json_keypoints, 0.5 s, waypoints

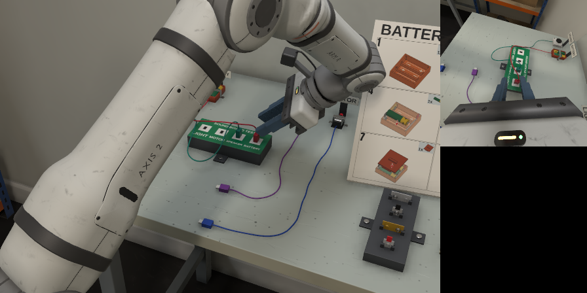R 576 -287 88, 29 66 -70, 96 -18 23, 27. Camera -281 -212 680, 80 1 -60, 0 -100 -1
{"arm": {"points": [541.8, -366.4, 171.4, 553.6, -283.2, 82.6, 598.9, -291.7, 93.2]}}

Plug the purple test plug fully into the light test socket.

{"arm": {"points": [513.3, -350.3, 182.2, 531.5, -279.0, 85.2, 559.0, -262.1, 111.8]}}
